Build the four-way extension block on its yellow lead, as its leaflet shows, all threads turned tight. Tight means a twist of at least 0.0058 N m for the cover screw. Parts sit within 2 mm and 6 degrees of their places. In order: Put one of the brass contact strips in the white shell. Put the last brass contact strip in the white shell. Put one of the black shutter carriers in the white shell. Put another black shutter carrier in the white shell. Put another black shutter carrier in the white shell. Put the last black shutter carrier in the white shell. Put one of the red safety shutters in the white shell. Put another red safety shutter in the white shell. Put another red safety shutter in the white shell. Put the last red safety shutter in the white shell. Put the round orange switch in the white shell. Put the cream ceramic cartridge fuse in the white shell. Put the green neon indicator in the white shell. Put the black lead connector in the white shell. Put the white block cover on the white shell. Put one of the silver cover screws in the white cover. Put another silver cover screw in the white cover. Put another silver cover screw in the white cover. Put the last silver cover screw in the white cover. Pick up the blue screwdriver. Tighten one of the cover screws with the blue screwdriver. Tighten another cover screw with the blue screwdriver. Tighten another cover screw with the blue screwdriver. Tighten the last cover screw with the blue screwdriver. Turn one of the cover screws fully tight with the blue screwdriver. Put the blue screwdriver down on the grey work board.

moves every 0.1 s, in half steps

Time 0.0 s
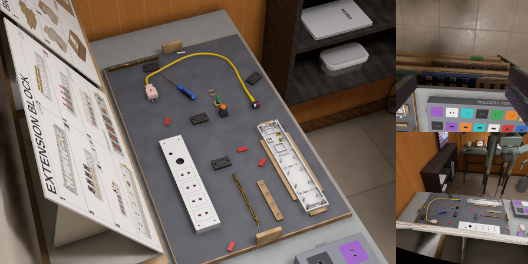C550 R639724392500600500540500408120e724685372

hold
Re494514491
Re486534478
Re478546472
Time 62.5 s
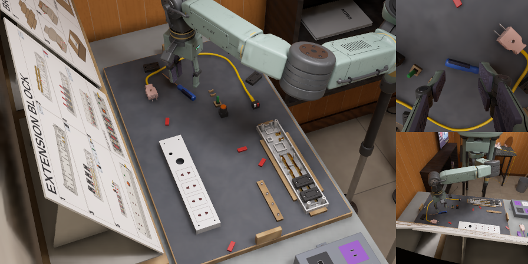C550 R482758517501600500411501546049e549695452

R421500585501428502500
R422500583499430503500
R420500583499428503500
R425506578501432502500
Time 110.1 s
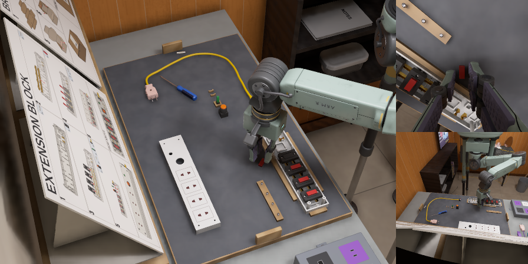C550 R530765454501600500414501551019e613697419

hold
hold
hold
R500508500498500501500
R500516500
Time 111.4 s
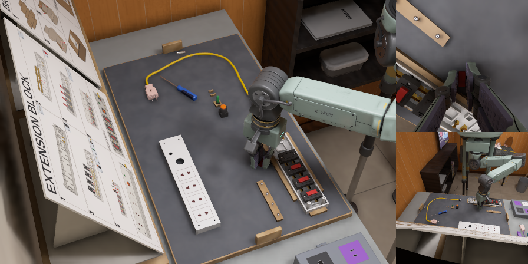C550 R531770454500600500414500550010e613700418

hold
hold
hold
R500500500500500500497
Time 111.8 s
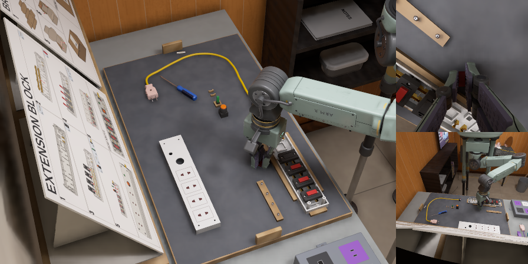C550 R531770454500600500414500550009e613700418

hold
hold
hold
hold
R500480500
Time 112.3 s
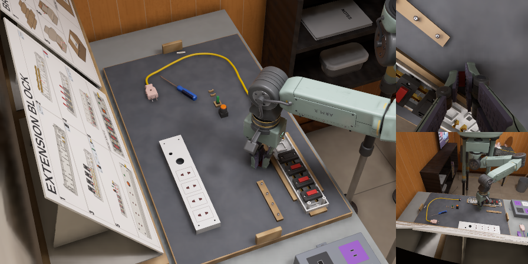C550 R531770454500600500414500550009e613700418

R504460501500504500500
R520446504500528500500
R542448507500554500500
R558460508500578500500
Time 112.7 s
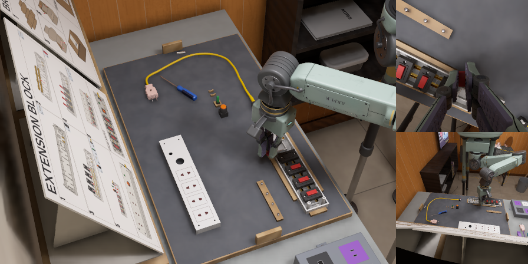C550 R536759455500600499430500571009e618697419

R566478510501586497500
R549504509501566497500
R529518505502540499500
R514518504500520500500
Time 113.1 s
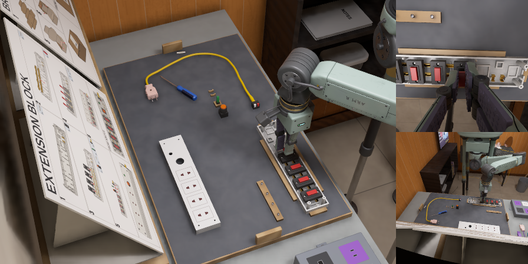C550 R545760456500600500465500594009e627701418

hold
R500502500499500498500
hold
hold
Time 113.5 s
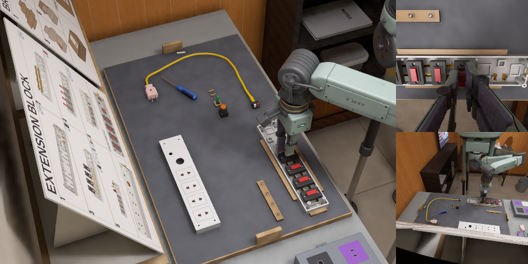C550 R546761456500600500466500594009e627702418

R500508500506500506500
R500514500510500511500e532540496
R501516497508500512500
R501512497505500509500
